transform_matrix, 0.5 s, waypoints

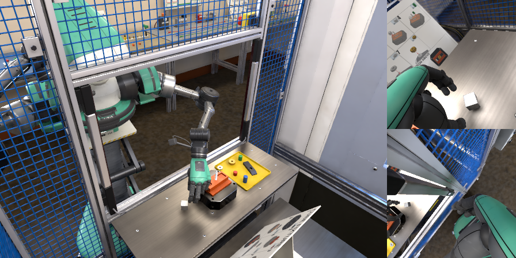R 281 -107 378, 19 79 -58, 35 -60 -72, 96, tips 15 -12 123, 21 106 124, 4 106 125, -13 107 122, -28 104 102. L 535 142 62, -2 -19 -98, -90 43 -6, 48, tips 15 -15 124, 23 -78 126, 6 -78 125, -10 -40 66, -22 -40 59. Base. Camera 1100 -258 821, -67 48 -56, 57 82 2
right matrix: 0.918 0.352 0.185 0.281 0.071 -0.604 0.794 -0.107 0.391 -0.716 -0.579 0.378; gripper: 0.096; thumb: 0.015 -0.012 0.123; index: 0.021 0.106 0.124; middle: 0.004 0.106 0.125; ring: -0.013 0.107 0.122; little: -0.028 0.104 0.102
left matrix: -0.436 -0.899 -0.023 0.535 -0.882 0.433 -0.186 0.142 0.177 -0.060 -0.982 0.062; gripper: 0.048; thumb: 0.015 -0.015 0.124; index: 0.023 -0.078 0.126; middle: 0.006 -0.078 0.125; ring: -0.010 -0.040 0.066; little: -0.022 -0.040 0.059
base: 0.000 0.000 0.000

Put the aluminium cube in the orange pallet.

right matrix: 0.918 0.352 0.185 0.281 0.071 -0.603 0.794 -0.106 0.391 -0.716 -0.579 0.378
left matrix: -0.532 -0.837 -0.129 0.533 -0.806 0.547 -0.226 0.117 0.260 -0.016 -0.966 0.047; little: -0.022 -0.040 0.060
